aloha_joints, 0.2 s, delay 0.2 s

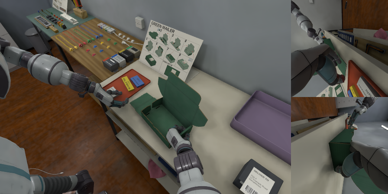R joints 65 60 -80 113 33 -9 -40, 637 -140 31, 79 14 -60, -15 99 4, 3, tips 22 45 152, 30 70 153, 8 67 156. L joints 17 74 -40 130 3 -14 -27, 507 247 53, 85 2 -53, 5 99 12, 47, tips 21 -24 153, 30 -91 154, 6 -92 154. Torso joints 488. Base. Camera 295 -381 778, 33 57 -75, 81 -58 -7
[0.303, 1.287, -0.697, 2.266, 0.044, -0.246, -0.468, 0.39, 0.021, -0.024, 0.153, 0.030, -0.091, 0.154, 0.006, -0.092, 0.154, 1.135, 1.055, -1.403, 1.973, 0.580, -0.153, -0.698, 0.02, 0.022, 0.045, 0.152, 0.030, 0.070, 0.153, 0.008, 0.067, 0.156, 0.488, 0.000, 0.000, 0.000]

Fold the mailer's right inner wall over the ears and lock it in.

[0.303, 1.286, -0.697, 2.265, 0.044, -0.246, -0.468, 0.40, 0.021, -0.024, 0.153, 0.030, -0.091, 0.154, 0.006, -0.092, 0.154, 1.132, 1.072, -1.439, 1.914, 0.626, 0.067, -0.664, 0.00, 0.026, 0.077, 0.138, 0.029, 0.056, 0.147, 0.007, 0.051, 0.147, 0.488, 0.000, 0.000, 0.000]
